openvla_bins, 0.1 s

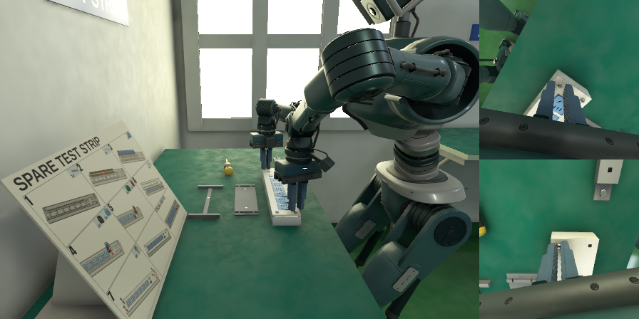R 95 23 1132, 1 96 29, 97 -8 23, 7. L 145 117 801, 0 95 30, -92 12 -38, 15. Base. Camera 402, 0 -96 -30

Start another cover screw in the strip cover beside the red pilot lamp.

128 128 128 129 150 134 52 128 128 128 128 128 128 34 128 128 128
